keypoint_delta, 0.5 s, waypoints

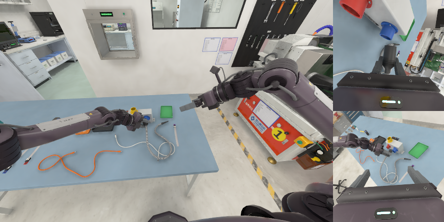R 102 309 381, -70 64 31, 59 28 75, 110. L -128 550 477, 61 69 38, 59 -72 37, 31. Camera 640, 0 67 74, 100 0 0

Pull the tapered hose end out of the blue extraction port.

R500500500500500499500499499 L490466502493500503540457516
